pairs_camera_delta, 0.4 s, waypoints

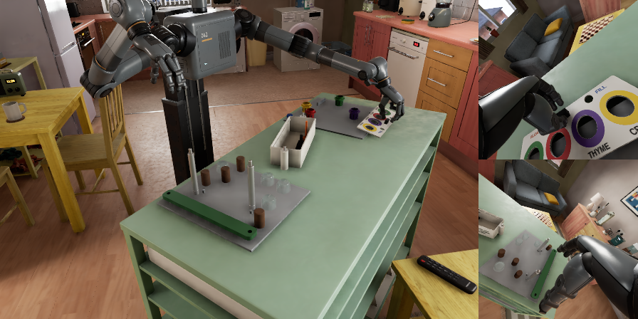R -207 -220 987, 5 87 49, 77 28 -57, 96, tips 17 -13 122, 29 106 123, 6 107 125, -18 107 121. L 640 -181 1483, -2 84 54, -81 -34 49, 21, tips 17 -29 123, 25 -67 124, 6 -66 124, -13 -40 66. Base. Camera 1512, -5 -87 -49

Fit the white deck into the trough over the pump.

R: position x=+0 y=+0 z=+0 | L: position x=-1 y=+6 z=+5 rotation rx=+0.0 ry=+0.0 rz=+0.0 grip=-6 thumb thumb_x=+0 thumb_y=-2 thumb_z=+0 index index_x=+0 index_y=+2 index_z=+0 middle middle_x=+0 middle_y=+2 middle_z=+0 ring ring_x=+0 ring_y=+0 ring_z=+0 | base forward=+0 left=+0 turn_left=+0.0
